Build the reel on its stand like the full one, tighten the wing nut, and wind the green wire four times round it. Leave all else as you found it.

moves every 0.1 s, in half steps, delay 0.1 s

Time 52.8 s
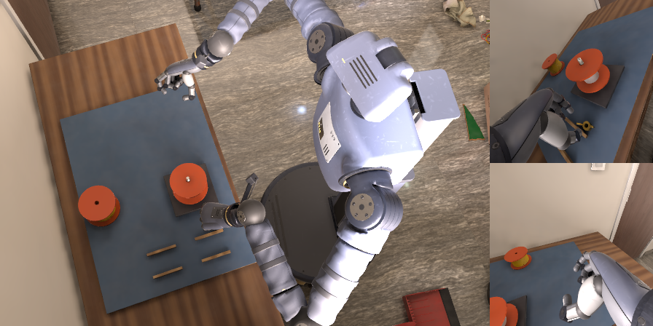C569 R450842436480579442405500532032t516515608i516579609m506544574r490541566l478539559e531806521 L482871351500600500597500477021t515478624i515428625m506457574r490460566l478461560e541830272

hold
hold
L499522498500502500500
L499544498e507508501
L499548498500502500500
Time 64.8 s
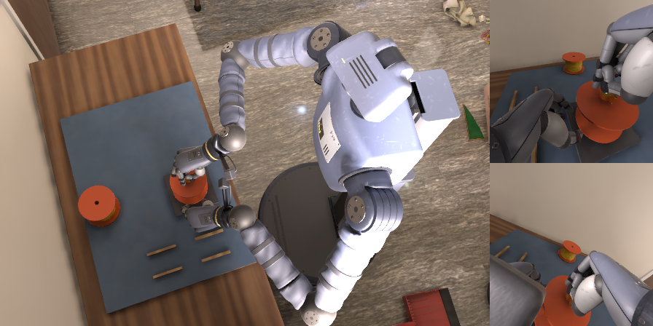C569 R458858375475594477405472488000t521544581i517547624m506543574r490540566l478538559e496837469 L466877363481582554594500533024t515480625i515426625m506456574r490460566l479461559e550849284

R490500512 Lt500508500i500492500
R486500525e501486529 Lt500517500i500484500
R490500534 Lt500523500i500478500
R499500534
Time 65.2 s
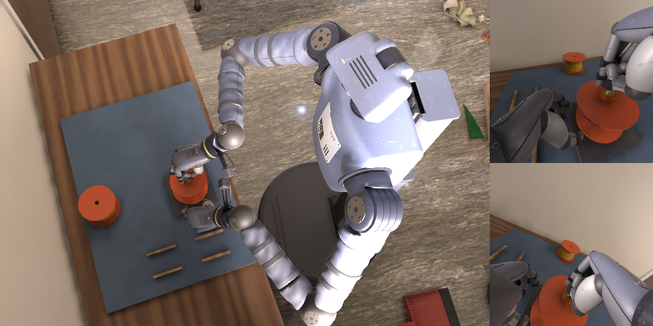C569 R456858378475594476405472488000t521544581i517547624m506543574r490540566l478538559e497835473 L466877363481582554594500533040t515491625i515415626m506456574r490460566l479461559e550849284

R511500532
R520500528
R529500517
R534500506
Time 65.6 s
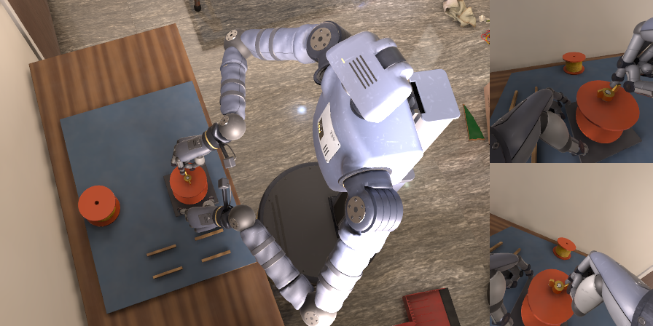C569 R459858384475594477405472489000t521544581i517549625m506543574r490540566l478538559e500835479 L466877363481582554594500533059t515504625i515403626m506456574r490460566l479461559e550849284

R535500494
R531500482i500498499
R522500473i500497499
R513500467500498500500e487506469
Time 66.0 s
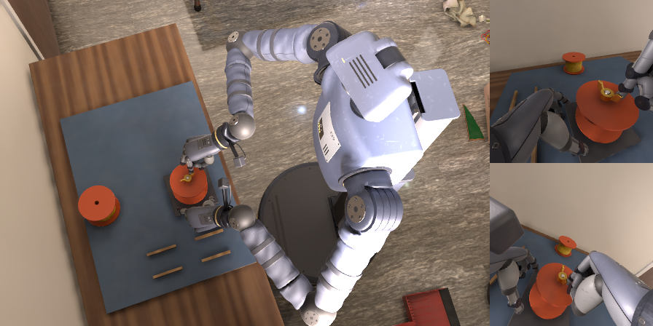C569 R465858383475594477405472489000t521544581i517548625m506543574r490540566l478538559e500838475 L466877363481582554594500533060t515504625i515403626m506456574r490460566l479461559e550849284

R501500466
R489500468
R479500475
R471500483i499502501
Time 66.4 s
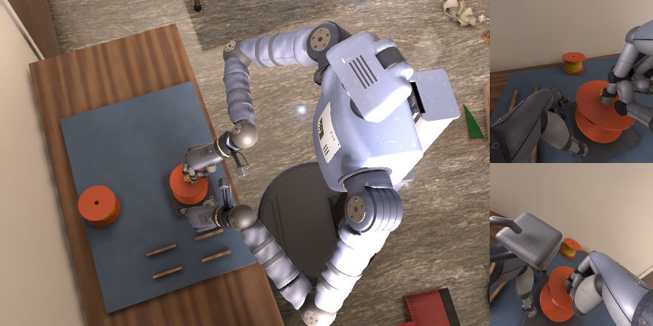C569 R465858376476594476405472488000t521544581i518546624m506543574r490540566l478538559e497839469 L466877363481582554594500533060t515504625i515403626m506456574r490460566l479461559e550849284

R466500494
R465500506
R470500517
R478500527i499506502
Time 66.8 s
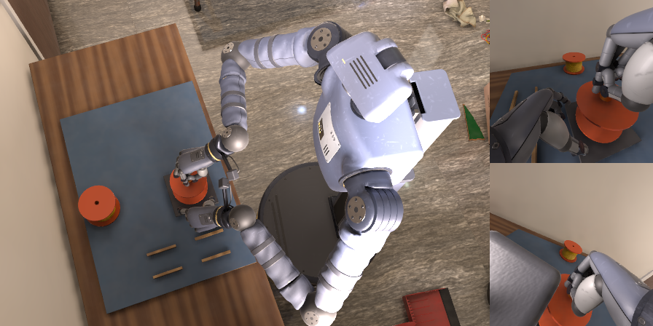C569 R458858375476594476405472488000t521544581i518544623m506543574r490540566l478538559e496837470 L466877363481582554594500533060t515504625i515403626m506456574r490460566l479461559e550849284

R487500533e505486533
R500502536i499505502
R511502532i499503501
R520502528
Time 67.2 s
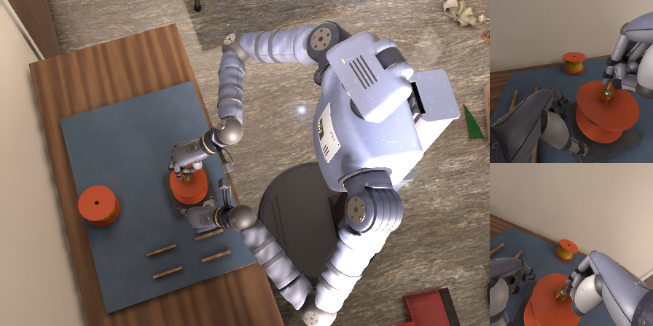C569 R456858382475594476405472488000t521544581i517551626m506543574r490540566l478538559e498835477 L466877363481582554594500533060t515504625i515403626m506456574r490460566l479461559e550849284

R529500517i500499500 L500508500
R533500508 L500516500e502500499
R535500494 L501520502e502500499
R531500482 L500520500
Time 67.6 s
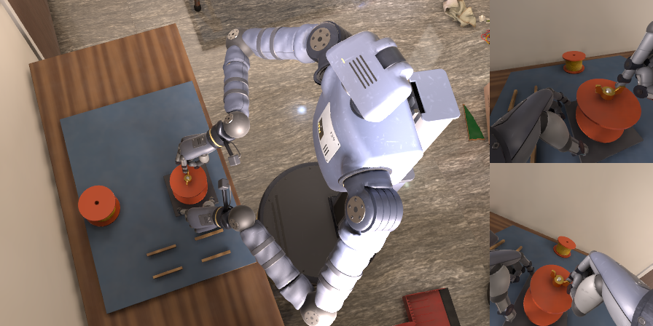C569 R462858385475594476405472488000t521544581i516554626m506543574r490540566l478538559e500837479 L466879363481582554594500533060t515504625i515403626m506456574r490460566l479461559e551849284

R522500473 L502518499
R514500466i500496499 L502514499
R503500461i500496499 L501514497
R490500462i501495498e483500466 L499512498
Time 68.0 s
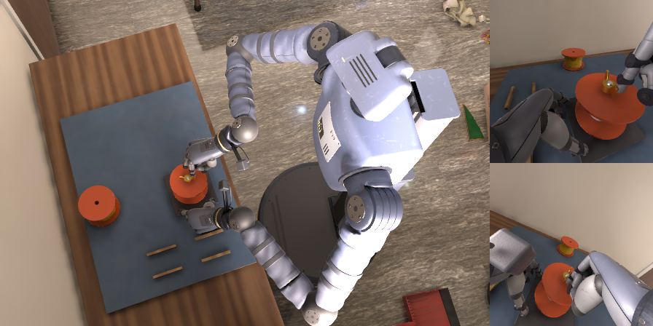C569 R466858380475594477405472488000t521544581i517551626m506543574r490540566l478538559e499839472 L466883364481582554594500533060t515504625i515403626m506456574r490460566l479461559e552850284

R477498471i501495498e483494475 L500514500t499499500
R469500482i500497499e488492486 L500516500t499497501i500503501r500500499
R464500495i500500501 L501520502t498492501i499508501m500500497r500500497l500500498
R463502507 L501522502t498490501i499509501
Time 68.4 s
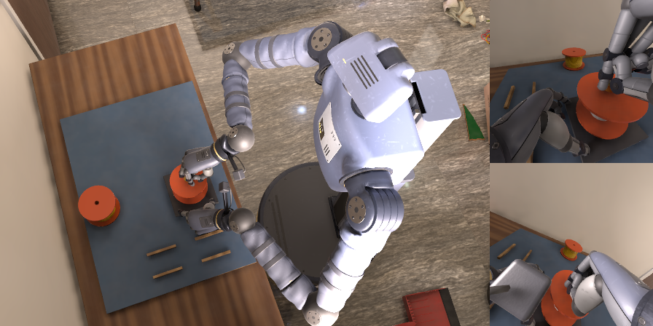C569 R462858374475594476405472488000t521544581i518543623m506543574r490540566l478538559e496838468 L466883363481582555595501533060t518505625i516403626m506456574r490460566l479461559e552850284

R469502518 Lt497488501i499511501m500500497r500500497l501500497
R475502526i499503501 Lt497487501m500500497r500500497
R485502532i499504501 Lt496490501m500500497l501499498
R495500536 Lt495493501i498508501m500500497r500500497l500500498
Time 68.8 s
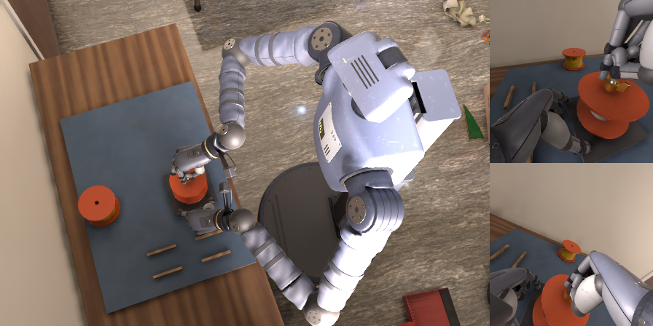C569 R456858378475594476405472488000t521544580i518544623m506543574r490540566l478538559e497836473 L466884363480581555594501533056t520502625i517404626m506456570r490460562l479460556e552850284

R508502534i499502501 Lt495496501i498506501m500500497l500500498
R517502530i499502501 Lt495497500i498504500m500500497r500499498l500500498
R526504521i499503501 Lt494498500i498503500m500500499l500499499
R531504509i500501500e506502508 Lt494496500i498505500
